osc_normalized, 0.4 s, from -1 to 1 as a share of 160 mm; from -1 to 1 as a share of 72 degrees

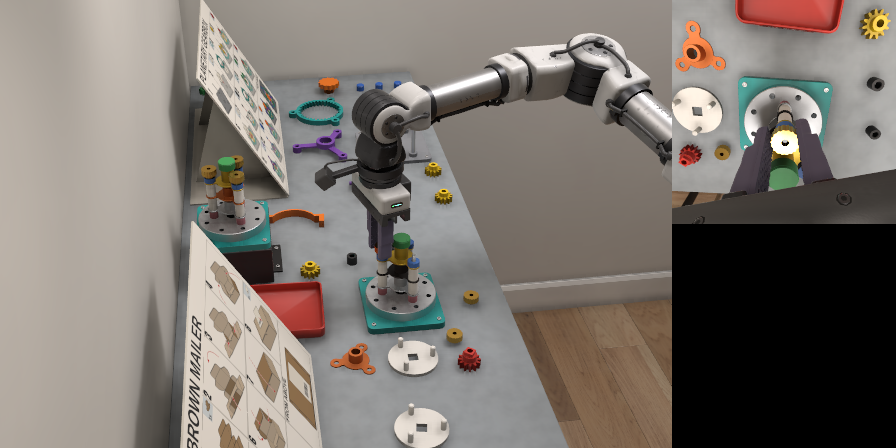R 708 -228 924, 0 0 -100, 28 -96 0, 24. Base. Camera 900 930 1740, -9 -83 -55, -99 12 -3

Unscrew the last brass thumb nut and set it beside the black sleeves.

[-0.008, 0.009, 0.001, -0.001, 0.001, 0.344, 0.30, 0.000, 0.000, 0.000]
